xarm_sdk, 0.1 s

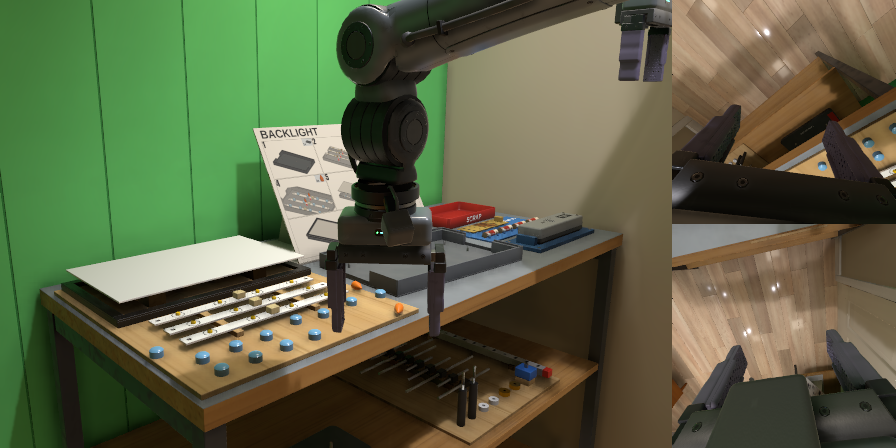R 319 34 369, 0 0 -100, 0 -100 0, 94. L 356 600 97, 2 -6 -100, 78 62 -2, 94. Base. Camera -41 1054 342, 71 -67 -22, -69 -72 0
right.set_servo_cartesian([318.9, 33.9, 369.3, 180.0, 0.0, 0.0])
right.set_gripper_position(850)
left.set_servo_cartesian([355.8, 600.1, 97.0, -178.8, 3.6, 128.4])
left.set_gripper_position(850)
base.move(0.0, 0.0, 0.0)

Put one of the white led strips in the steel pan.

right.set_servo_cartesian([318.8, 33.8, 369.1, 180.0, 0.0, 0.0])
left.set_servo_cartesian([363.6, 600.2, 94.2, -179.3, 2.5, 123.2])
